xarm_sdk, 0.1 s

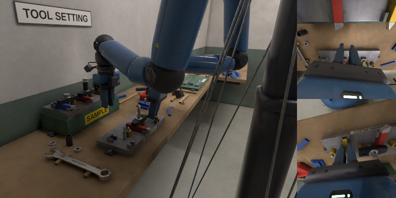R 287 -40 52, 20 0 -98, 0 100 0, 11. L 444 47 99, 0 0 -100, -19 -98 0, 20. Base. Camera -16 622 375, 41 -85 -33, -89 -45 3
right.set_servo_cartesian([286.7, -40.4, 52.1, -179.7, 11.8, -179.9])
right.set_gripper_position(98)
left.set_servo_cartesian([443.6, 46.6, 99.3, -180.0, 0.0, -11.0])
left.set_gripper_position(179)
base.move(0.0, 0.0, 0.0)

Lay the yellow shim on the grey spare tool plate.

right.set_servo_cartesian([286.9, -39.0, 51.6, -179.7, 11.9, -179.9])
right.set_gripper_position(57)
left.set_servo_cartesian([443.5, 46.6, 99.3, -180.0, 0.0, -11.0])
base.move(0.0, -0.1, 0.0)
